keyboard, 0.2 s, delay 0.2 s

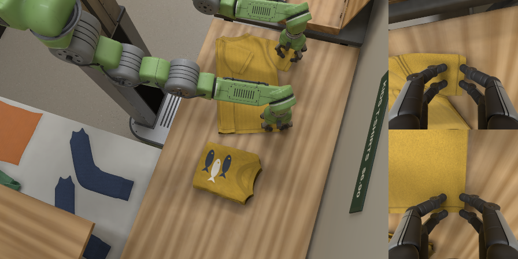R 103 1228 395, 0 100 0, 100 0 1, 23, tips 19 -20 147, 18 19 146, -18 19 146, -18 -19 146. L 178 1228 685, 0 100 0, 86 0 -51, 23, tips 18 19 146, 18 -20 147, -18 -19 147, -18 20 147. Base. Camera 2052, -16 94 30, 99 17 0

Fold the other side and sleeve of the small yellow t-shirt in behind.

R> f1 x1 L> f1
